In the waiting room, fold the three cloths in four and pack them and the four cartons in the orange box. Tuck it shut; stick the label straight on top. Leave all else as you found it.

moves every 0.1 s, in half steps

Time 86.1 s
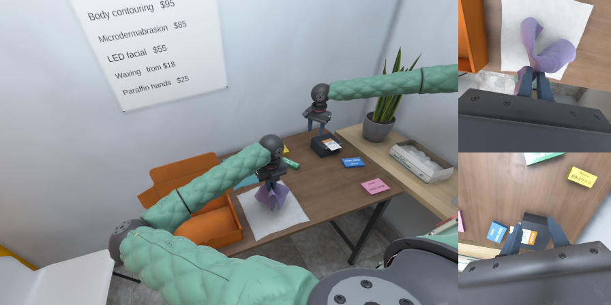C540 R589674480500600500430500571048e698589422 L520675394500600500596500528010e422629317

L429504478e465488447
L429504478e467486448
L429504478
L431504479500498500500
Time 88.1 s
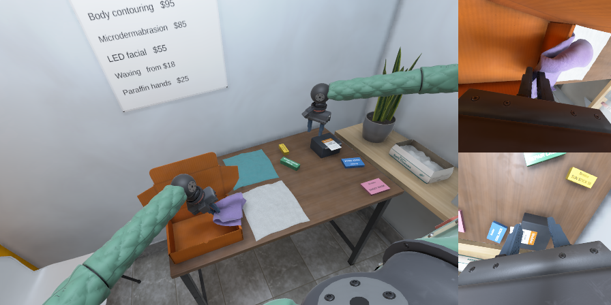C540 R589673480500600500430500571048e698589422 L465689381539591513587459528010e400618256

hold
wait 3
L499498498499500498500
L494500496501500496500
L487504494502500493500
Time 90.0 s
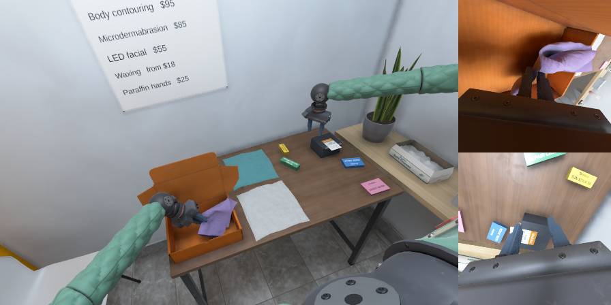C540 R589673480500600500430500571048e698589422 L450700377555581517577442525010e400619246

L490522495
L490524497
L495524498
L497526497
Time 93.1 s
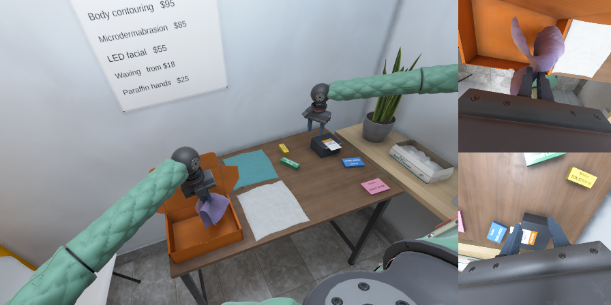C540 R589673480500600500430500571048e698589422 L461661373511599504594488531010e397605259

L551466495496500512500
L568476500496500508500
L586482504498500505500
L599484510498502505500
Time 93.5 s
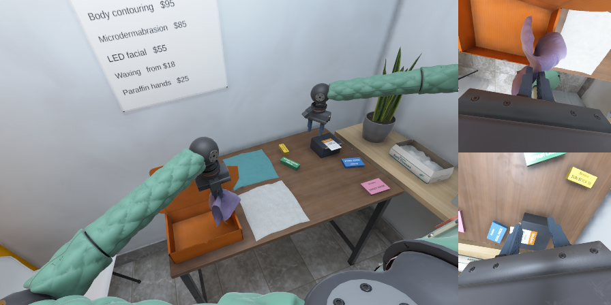C540 R589673480500600500430500571048e698589422 L474656373505600501595495531010e398608270

L605486516499502504500e526528605
L606488520499500504500e532528612
L606492525499500504500e537530614
L603496528497500503500
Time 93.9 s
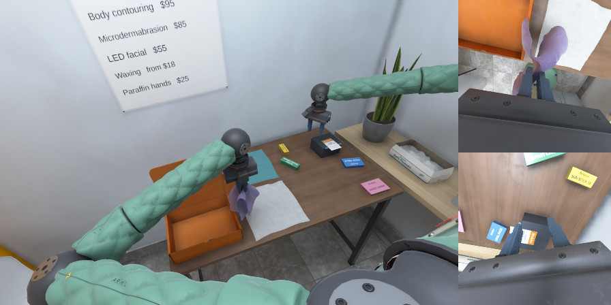C540 R589673480500600500430500571048e698589422 L496654378501600500595499531010e405613291

L591498532499500503500
L588500535
L585502536
L585504536
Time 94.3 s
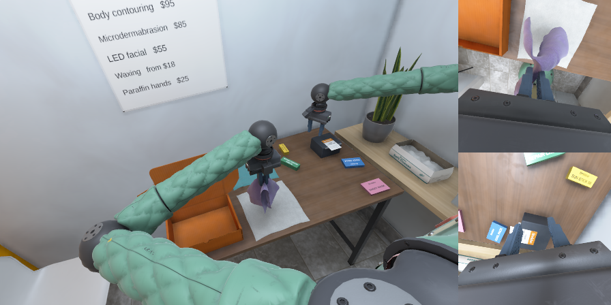C540 R589674480500600500430500571048e698589422 L515654385499600500595501531010e415619312

L585508536e557522586
L587512538e561520585
L585514538e562514582
L583514537e553486581
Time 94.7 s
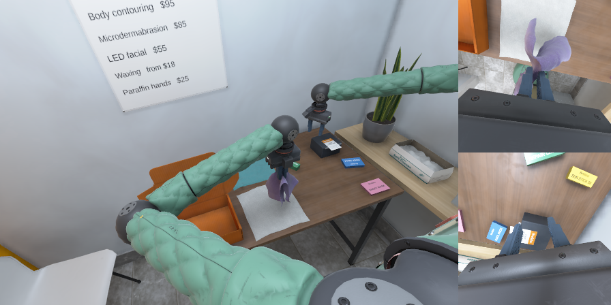C540 R589674480500600500430500571048e698589422 L533657393499600499595501531010e427623329

L585516538e558482582
L583516539e563498573
L585520536e572518566
L582520535e572522560
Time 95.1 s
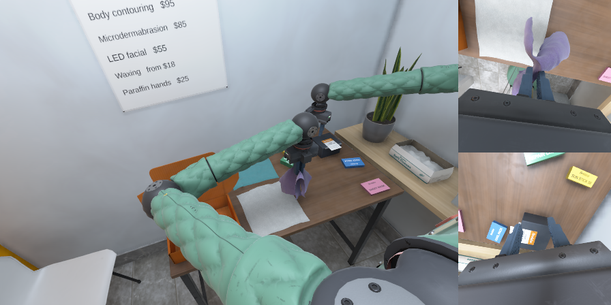C540 R589674480500600500430500571048e698589422 L551661401499600499595501531010e440621345

L579522534e572520555
L579524534
L580526536
L577526533
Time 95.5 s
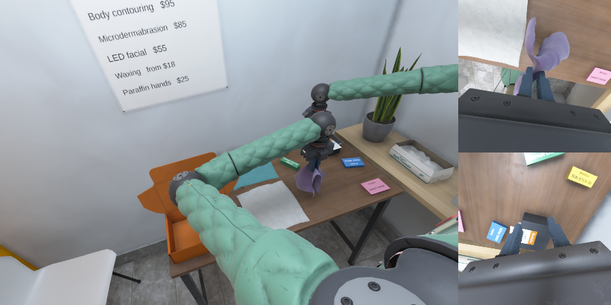C540 R589674480500600500430500571048e698589422 L568667409499600499595501531010e455625355

L572530530
L565534524
L551528518
L534518514e538508517
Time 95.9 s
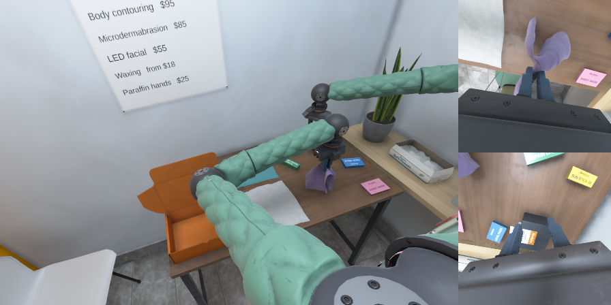C540 R589674480500600500430500571048e698589422 L582674415499600499595501531010e468630361

L517508507e518500511
hold
L499498496
hold
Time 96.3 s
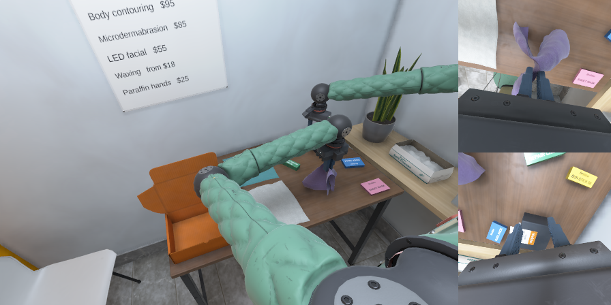C540 R589674480500600500430500571048e698589422 L584675416499600500595501531010e470629363

hold
hold
hold
L497496497
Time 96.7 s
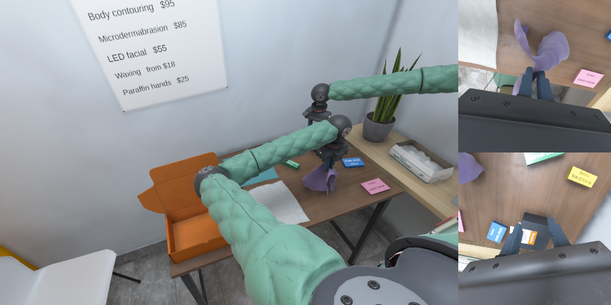C540 R589674480500600500430500571048e698589422 L584676416499600500595501531010e470629363

L496498495
hold
L499498496
hold
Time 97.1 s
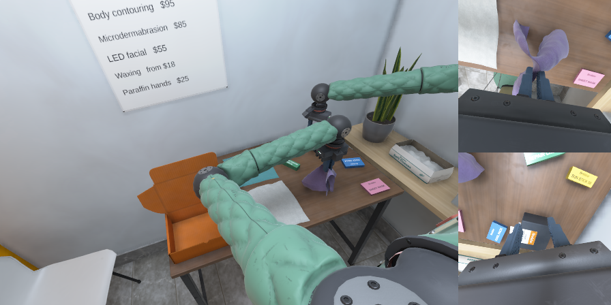C540 R589674480500600500430500571048e698589422 L584676416499600500595501531010e470629362

hold
hold
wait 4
L499504498
L502514499
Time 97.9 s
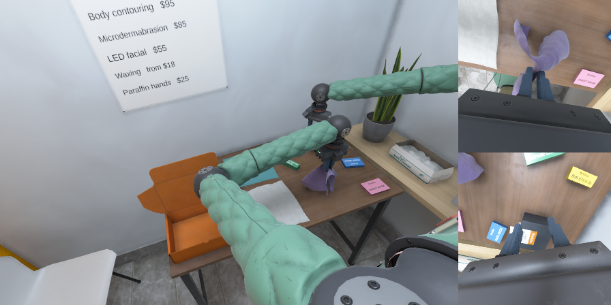C540 R589674480500600500430500571048e698589422 L584676416499600500595501531010e470630362

L503524501
L503532503
L501538504501500497500
L502538506
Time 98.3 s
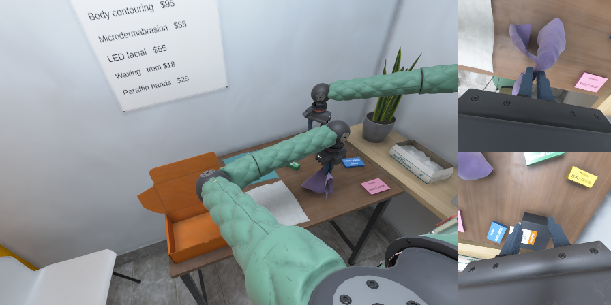C540 R589674480500600500430500571048e698589422 L585683417500600500595500531010e471633361

L499538509
L500534513
L496534518
L494534525
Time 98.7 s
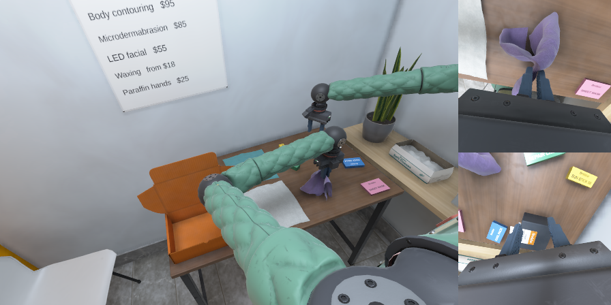C540 R589674480500600500430500571048e698589422 L585691420500600500595500531010e473636360

L491532529
L490528531e515502507
L488526532
L490524531
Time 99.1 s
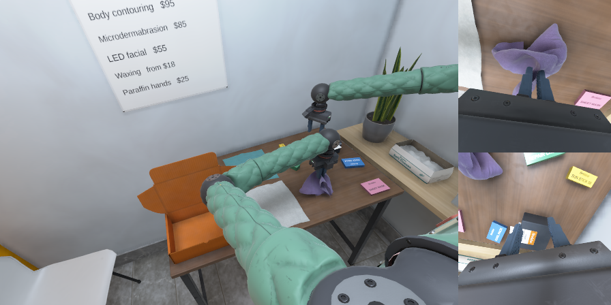C540 R589674480500600500430500571048e698589422 L583698427500600500595500531010e475637361

L490524531
L488520532
L486520534
L486518534
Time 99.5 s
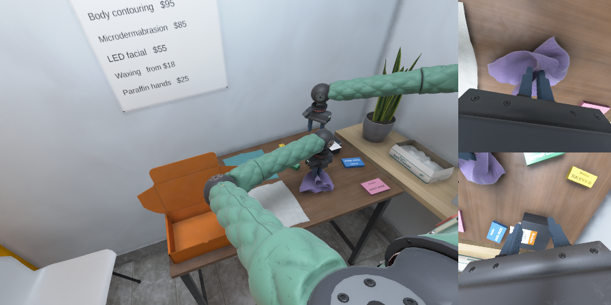C540 R589674480500600500430500571048e698589422 L581703434500600500595500531010e477638361

L486516534
L486512532
L490508525
L493504515
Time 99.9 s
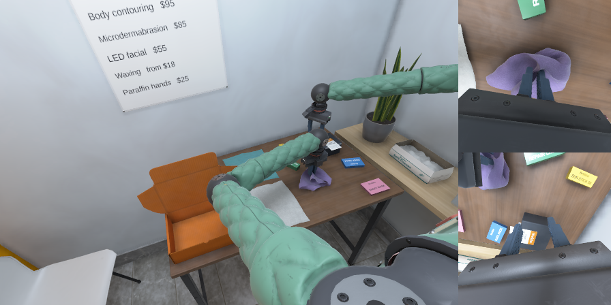C540 R589674480500600500430500571048e698589422 L578707441500600500595500531010e479638362

L496500508e516496509
L498498501
hold
hold
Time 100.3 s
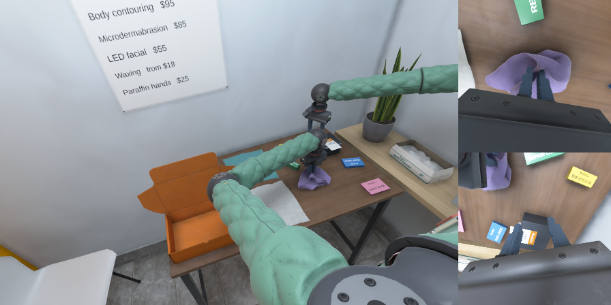C540 R589674480500600500430500571048e698589422 L578707442500600500595500531010e479638363

hold
L499498498
L499500498500500500520
L499502496
L499498496500500500527
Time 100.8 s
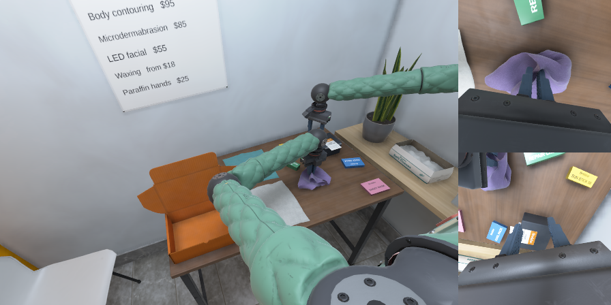C540 R589674480500600500430500571048e698589422 L578708443500600500595500531015e480638363

L499480496
L498460494500500500508
L499446490
L500442487
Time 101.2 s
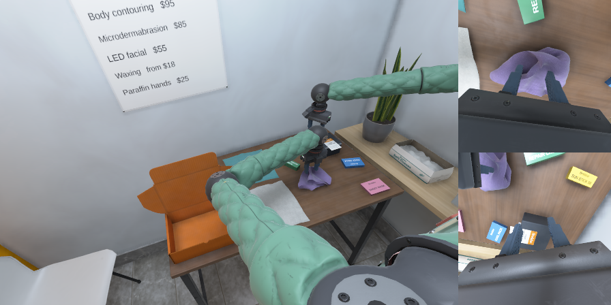C540 R589674480500600500430500571048e698589422 L577702442500600500595500531044e478636363

L500442481e495478510
L499452473
L498456465
L499460454
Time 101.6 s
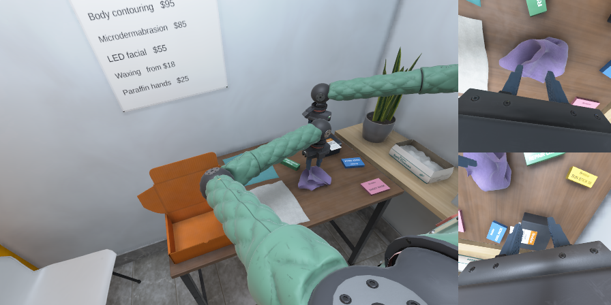C540 R589674480500600500430500571048e698589422 L577692437500600500595500531044e474632363

L501464449
L502472444
L503484446
L503492446
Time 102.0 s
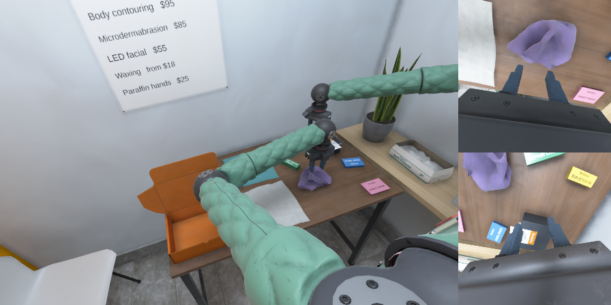C540 R589673480500600500430500571048e698589422 L578686428500600500595500531044e469632361

L501496449e491504493
L500496451
L501496461
L502498470
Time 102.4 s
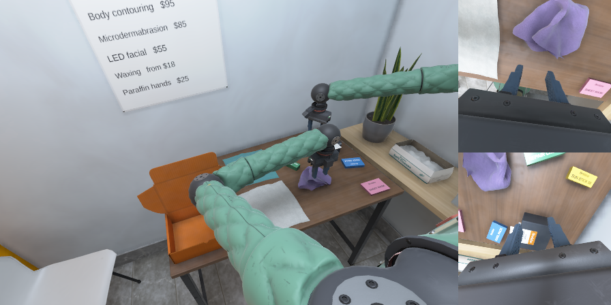C540 R589674480500600500430500571048e698589422 L578686417500600500595500531044e466633358

L501498485
hold
hold
hold
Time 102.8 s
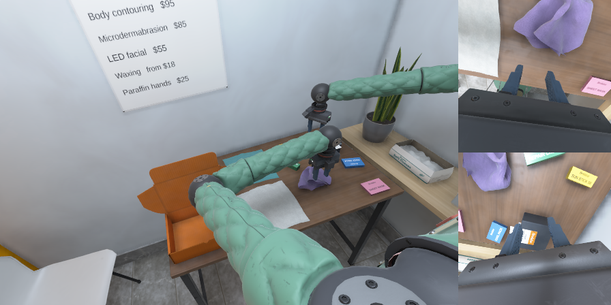C540 R589674480500600500430500571048e698589422 L578686416500600500595500531044e466634358

R501496491502502499497 L493496492500506500500
R503496484502504499500 L487496486500510500500
R506498475500508500500 L478496480500516500500
R510500469500512500495 L475496477500522500500
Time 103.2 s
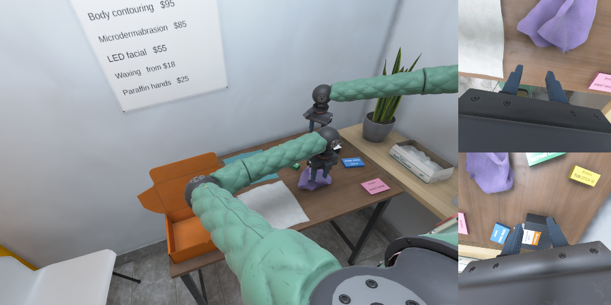C540 R590674477500600500433500574040e700589421 L575686413500600500597500522044e463633357

R513502464500514500500 L472496474500526500500
R512504462500516500500 L471498472500528500500
R512506460500516500500 L469498473500530500500
R511508458500516500495 L472498474500528500500
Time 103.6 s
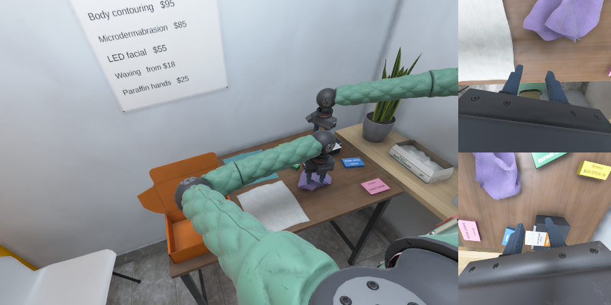C540 R593675469500600501442500581035e704590418 L569686408500600500600500502044e457631353

R512510456500516500500 L473496476500528500500
R513510457500516500497e509506495 L477496476500528500500e478482493
R511510458500516500500e507504495 L476496479500530500500
R510508456500516500500 L478498480500528500500
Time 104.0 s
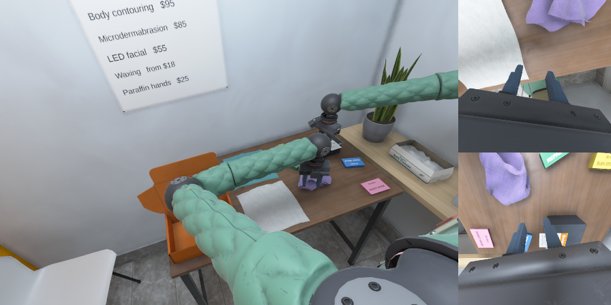C540 R595678461500600501452499587032e709590416 L564686404500600500598500481044e450627351

R510512454500516500500 L481498481500528500500
R510512454500518500496 L483498482500528500500
R508514449500518500500 L483498482500530500500
R508516444498518501500 L486498484500528500500
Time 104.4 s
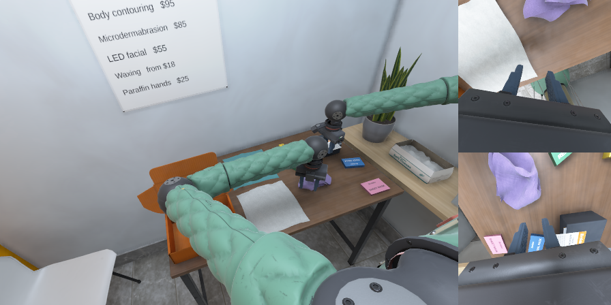C540 R597681453500600501462499592028e713592413 L561686401500600500593500464044e447625349

R506518439498520501500 L486498484500528500500
R502518440500520500500e503512497 L487498486500530500500
R500522439500518500500e497514499 L487500487500530500500
R499524441500518500497e497518499 L489500487500528500500
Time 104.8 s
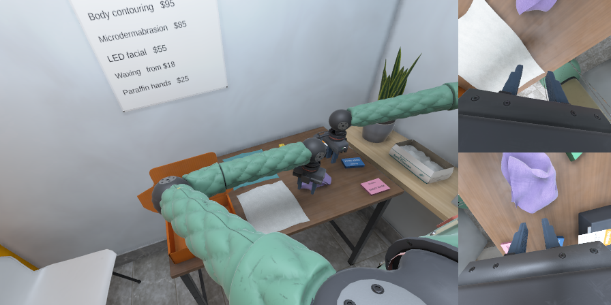C540 R598686439500600500476500597028e715594411 L558686398500600500582500443044e444622347

R501528447500520500500e496518499 L490500489500528500500
R501530453500520500500 L490502489500530500500
R500534462500516500500 L489500493500530500500
R498542471500512500500 L491502493500528500500
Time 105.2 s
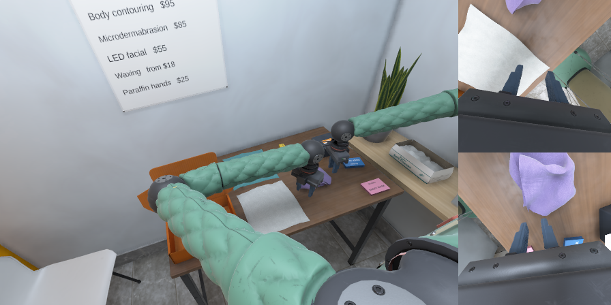C540 R598694430500600501489499599025e716598410 L556687397500600500568500427044e442620347

R497552480 L492502494500526500500
R499558485 L494504494500524500500
R499550490500500500500 L494504496500520500500
R500536494 L497502497500514500500
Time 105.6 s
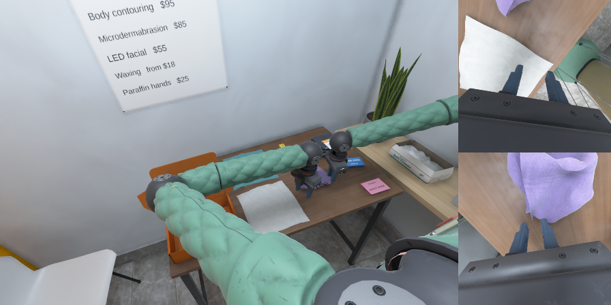C540 R597705428500600500491500600025e714603410 L555688396500600500556500417044e441618346

R500518494
hold
hold
R499496498
R497498499
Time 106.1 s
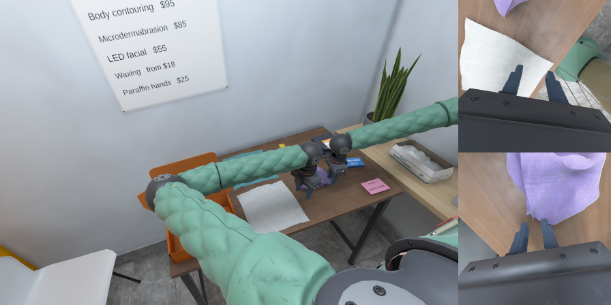C540 R598707428500600500491500600025e714605410 L555688396500600499554500416044e441618346

R497504499
R497512499
R499516498
R499516498
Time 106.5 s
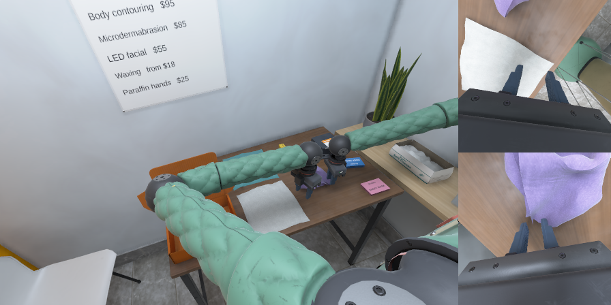C540 R597709428500600500491500600025e713606410 L555688396500600499554500416044e441618346

R499516496
R497518497500502500500e482508508
R497518497
R497514499
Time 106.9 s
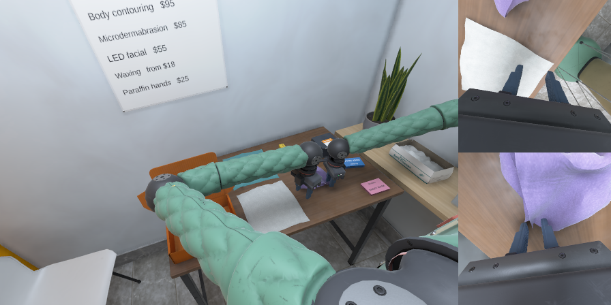C540 R597713428500600500491500600025e711607411 L555688396500600499554500416044e441618346

hold
R501500497
hold
hold
R499498498500500500494
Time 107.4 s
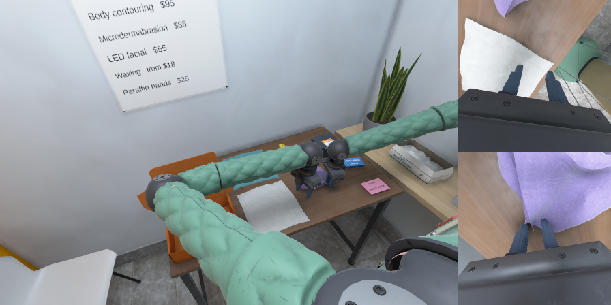C540 R597715428500600500491500600025e711608411 L555688396500600499554500416044e441618346

hold
R497500499
hold
R499500496499500498495
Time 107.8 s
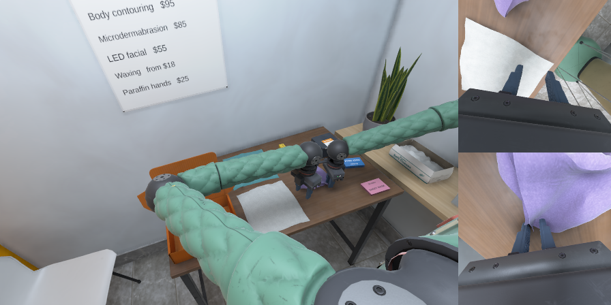C540 R597715428500600500491500600014e711608411 L555688396500600499554500416044e441618346

hold
R499500498500500500495
R499500498
hold
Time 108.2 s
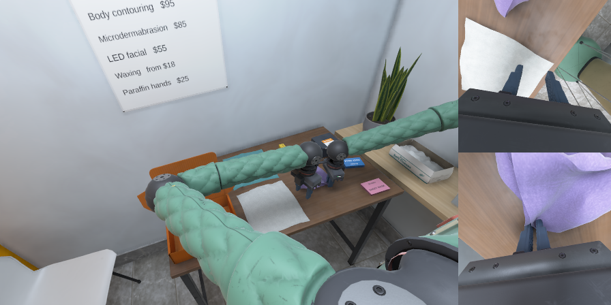C540 R597716428500600500491500600008e711608411 L555688396500600499555500416044e441618346

R499500496
R499500496500500500497
hold
R501500497
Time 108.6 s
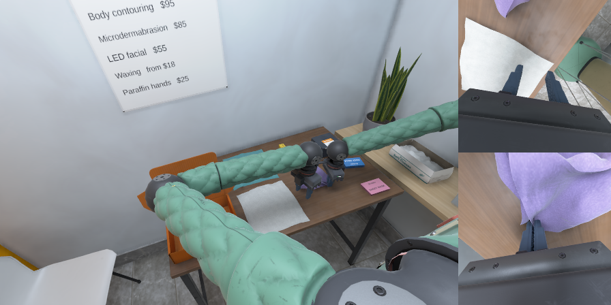C540 R597716428500600500491500600002e711608411 L555688396500600499554500416044e441618346

hold
hold
hold
hold
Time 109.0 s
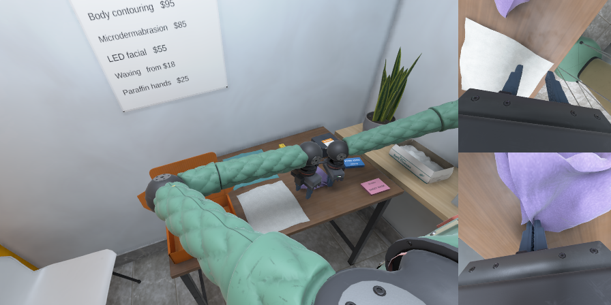C540 R597716428500600500491500600002e711608411 L555688396500600499555500416044e441618346

hold
hold
hold
hold
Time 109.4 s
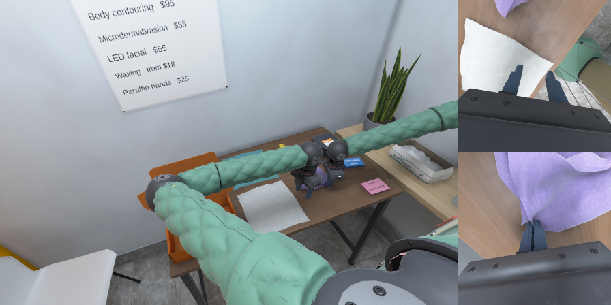C540 R597716428500600500491500600002e711608411 L555688396500600499554500416044e441618346

hold
hold
R499498498
hold
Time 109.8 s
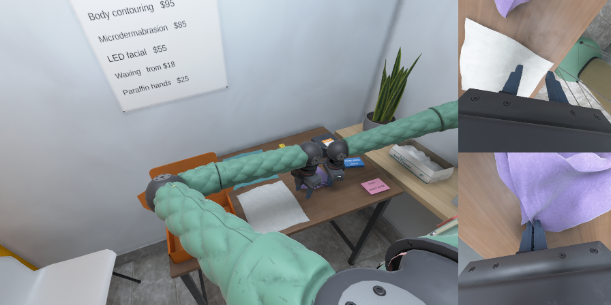C540 R597716428500600500491500600002e711608411 L555688396500600499554500416044e441618346

R499500498
hold
hold
hold
